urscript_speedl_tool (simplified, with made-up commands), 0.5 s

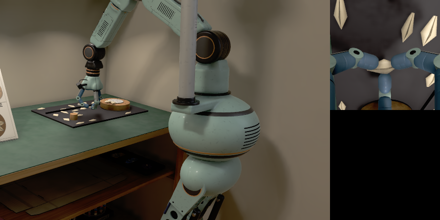R -290 476 1732, -1 100 0, -54 -1 84, 20, tips 0 -18 132, 15 8 132, -16 9 132. Base. Camera 518, 2 25 97, 100 -9 0

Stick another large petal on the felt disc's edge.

speedl(in_tool([-0.186, 0.171, -0.050, -0.03, 0.03, -0.84]), a=5)
rq_move(246)
set_thumb([0.000, 0.000, 0.000])
set_index([0.000, 0.000, 0.000])
set_middle([0.000, 0.000, 0.000])
set_base([0.000, 0.000, 0.000])
